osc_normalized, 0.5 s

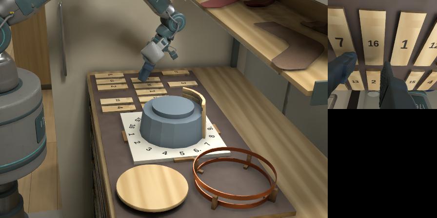R 523 234 64, -44 -7 -90, -14 -98 15, 47. Base. Camera 347 -1234 701, 16 87 -46, 99 -15 5

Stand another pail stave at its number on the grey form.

[0.217, 0.323, -0.011, 0.026, 0.088, 0.275, -0.05, 0.000, 0.000, 0.000]
